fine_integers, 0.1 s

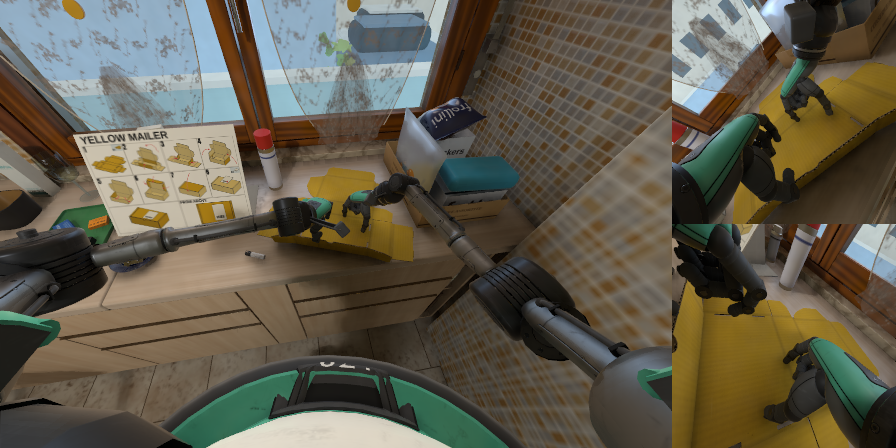R 557 -25 17, -17 17 -97, 72 70 0, 49, tips 15 2 125, 16 87 126, 6 44 73, -10 41 64, -22 39 58. L 473 63 79, 13 -3 -99, -95 27 -14, 28, tips 16 -17 107, 16 -77 108, 6 -44 74, -10 -40 67, -21 -39 60. Base. Head 3 50. Camera 75 4 577, 64 4 -77, 6 -100 0
55674,-2499,1700,-11322,-26809,-1397,4921,1548,150,12465,1596,8748,12592,635,4394,7277,-979,4082,6418,-2158,3919,5831,47334,6316,7902,-18450,24271,-1606,2823,1630,-1695,10657,1603,-7656,10784,603,-4379,7403,-972,-4012,6654,-2093,-3883,5989,0,0,0,594,8763

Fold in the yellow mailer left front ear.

55214,-2691,-234,-11326,-26690,-1199,4996,1467,331,12435,1499,9082,12578,637,4398,7210,-981,4083,6423,-2134,3921,5842,47519,6477,7778,-18483,24312,-1556,2830,1555,-1723,10686,1614,-7679,10826,682,-4375,7462,-977,-4050,6623,-2067,-3885,6001,3,-5,-1,591,8763
